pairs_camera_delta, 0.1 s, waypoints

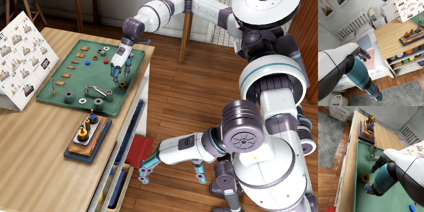R -188 -142 1647, -7 73 68, -60 52 -61, 28, tips 21 24 153, 22 92 154, 9 54 92. L 39 176 837, -7 72 69, 100 9 0, 119, tips 21 14 152, 30 -130 154, 6 -130 154. Camera 1927, 6 -73 -68

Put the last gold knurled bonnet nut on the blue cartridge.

R: position x=+3 y=+8 z=-1 rotation rx=+0.5 ry=+0.8 rz=+0.7 grip=+1 thumb thumb_x=-1 thumb_y=-1 thumb_z=+0 index index_x=-1 index_y=+0 index_z=+0 middle middle_x=+0 middle_y=+0 middle_z=+0 | L: position x=+0 y=+0 z=+0 rotation rx=-0.1 ry=+0.1 rz=-0.1
